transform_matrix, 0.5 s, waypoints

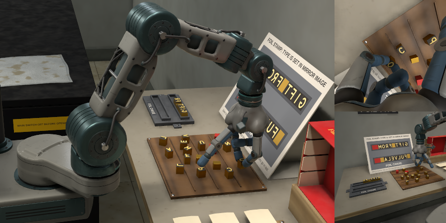R 555 -77 46, 0 0 -100, -19 98 0, 12, tips 0 -15 156, 125 0 137, 0 16 158, 24 0 98. Base. Camera -18 -1222 758, 27 87 -42, 96 -28 5
matrix: -0.982 -0.189 0.001 0.555 -0.189 0.982 -0.001 -0.077 -0.001 -0.001 -1.000 0.046; gripper: 0.012; thumb: 0.000 -0.015 0.156; index: 0.125 0.000 0.137; middle: 0.000 0.016 0.158; ring: 0.024 0.000 0.098
base: 0.000 0.000 0.000

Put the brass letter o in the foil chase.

matrix: -0.982 -0.189 0.001 0.555 -0.189 0.982 -0.001 -0.053 0.000 -0.001 -1.000 0.043; gripper: 0.000; thumb: 0.000 -0.011 0.154; index: 0.126 0.000 0.135; middle: 0.000 0.008 0.154; ring: 0.023 0.000 0.098
